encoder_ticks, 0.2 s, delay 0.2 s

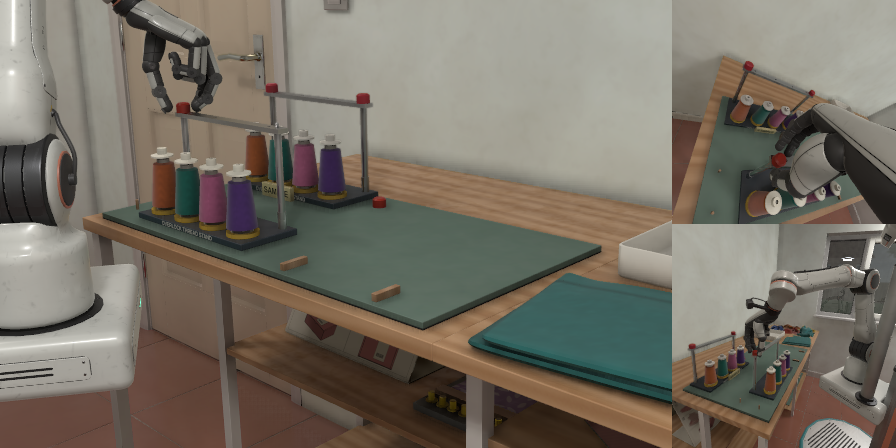R joints -82 14 91 -62 85 64, 267 552 222, -1 -1 -100, 100 7 -1, 33, tips 21 39 177, 34 94 178, 9 93 178, -14 59 90, -31 56 80. Torso joints 424. Base. Camera 281 -1173 466, 15 95 -28, 99 -16 -3
1120,2203,3079,1337,3017,2771,33,21,39,177,34,94,178,9,93,178,-14,59,90,-31,56,80,424,0,0,2048

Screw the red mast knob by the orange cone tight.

1202,2081,3229,1586,2634,2426,34,21,39,177,34,94,178,9,94,178,-14,58,93,-30,56,85,424,0,0,2048
